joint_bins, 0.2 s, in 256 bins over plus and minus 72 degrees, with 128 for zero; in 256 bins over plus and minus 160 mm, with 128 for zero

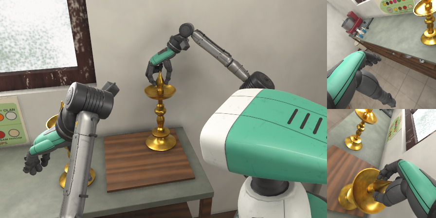R joints 146 76 -97 77 106 -89 -19, 528 -465 1087, -1 0 -100, 91 40 -1, 30, tips 15 23 125, 24 69 126, 6 69 125, -10 40 66, -21 39 60. L joints 117 36 -52 100 72 -114 53, 520 133 1138, 0 0 -100, -100 0 0, 96, tips 15 12 123, 21 -106 124, 4 -106 125, -13 -107 122, -28 -104 102. Torso joints 137. Base. Camera 143 514 1568, 31 -81 -50, -94 -35 -1

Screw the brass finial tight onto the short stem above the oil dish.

131 133 128 141 111 131 160 42 128 132 127 127 127 127 128 128 127 128 128 126 128 128 127 128 128 128 128 128 128 128 255 128 128 128 128 128 128 128 128 128 128 128 128 128 128 128 128 128 128 128
